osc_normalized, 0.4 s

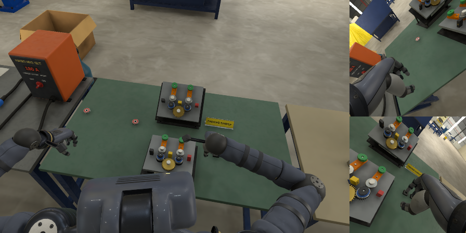R 501 -146 159, 0 0 -100, 100 -8 0, 19, tips 15 23 124, 15 71 125, 7 44 74, -10 40 65, -21 40 59. L 412 409 172, 1 0 -100, -98 17 0, 17, tips 15 -25 125, 15 -69 126, 7 -43 74, -10 -40 66, -21 -39 59. Base. Camera -34 -47 938, 67 6 -74, 13 -99 4

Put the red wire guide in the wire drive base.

[-0.281, -0.216, 0.230, 0.000, 0.000, 0.000, 0.61, 0.000, 0.000, 0.000, 0.000, 0.000, 0.000, 0.000, 0.000, 0.000, 0.000, 0.000, 0.000, -0.002, -0.007, 0.005, 0.000, 0.000, 0.000, 0.000, 0.000, 0.000, 0.65, 0.000, 0.000, 0.000, 0.000, 0.000, 0.000, 0.000, 0.000, 0.000, 0.000, 0.000, 0.000, 0.000, 0.000, 0.000, 0.000, 0.000, 0.000]
